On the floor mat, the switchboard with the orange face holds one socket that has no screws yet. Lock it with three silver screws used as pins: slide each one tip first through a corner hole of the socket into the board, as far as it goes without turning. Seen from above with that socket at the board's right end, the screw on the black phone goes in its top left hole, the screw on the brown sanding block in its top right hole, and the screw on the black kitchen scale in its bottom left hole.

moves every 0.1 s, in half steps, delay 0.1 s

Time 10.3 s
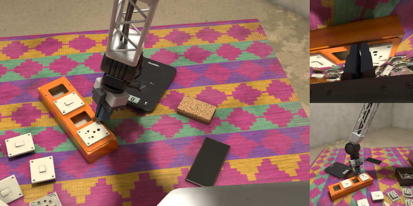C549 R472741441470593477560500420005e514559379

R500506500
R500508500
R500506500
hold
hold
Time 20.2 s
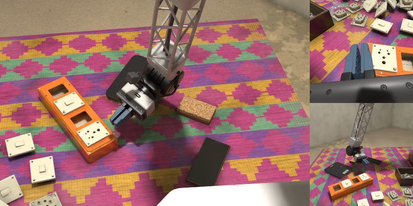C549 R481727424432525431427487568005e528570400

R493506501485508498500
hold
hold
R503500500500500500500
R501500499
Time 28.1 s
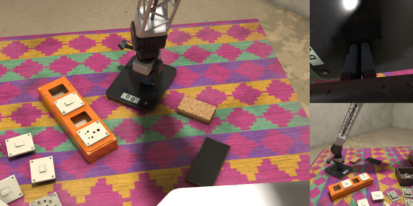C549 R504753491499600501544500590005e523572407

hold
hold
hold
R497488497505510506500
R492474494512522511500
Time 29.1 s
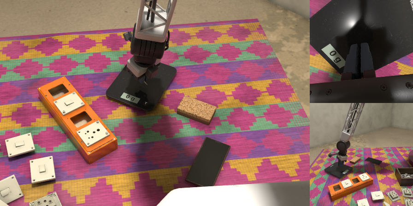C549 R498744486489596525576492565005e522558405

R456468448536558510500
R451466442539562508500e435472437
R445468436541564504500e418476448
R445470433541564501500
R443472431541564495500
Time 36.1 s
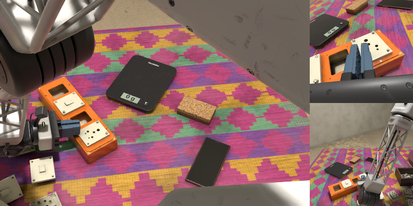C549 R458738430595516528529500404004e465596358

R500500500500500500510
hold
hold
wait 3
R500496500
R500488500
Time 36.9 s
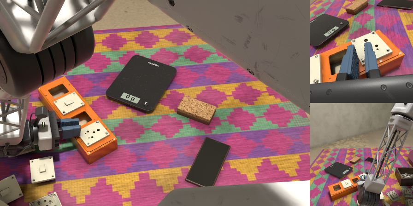C549 R458738430595516528529500404014e465596358

R500476500500500500510
R500462500
R499454501500500500528
R499452501
R500458500500500500518
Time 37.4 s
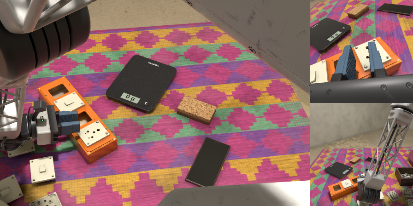C549 R458731430594516529529500404032e464587359

R500464500
R501478499
R500490500
hold
hold
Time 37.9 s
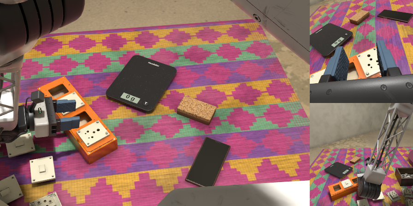C549 R458723430594516529529500404050e463579360

hold
hold
hold
hold
hold
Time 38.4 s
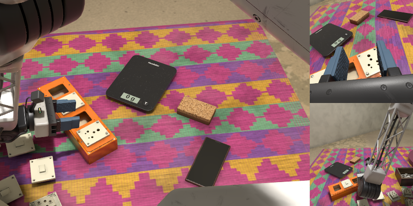C549 R458723430594516529529500404050e463579360

hold
hold
hold
hold
hold
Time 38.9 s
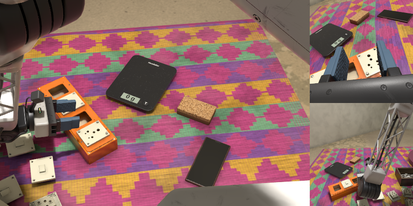C549 R458723430594516529529500404050e463579360

done
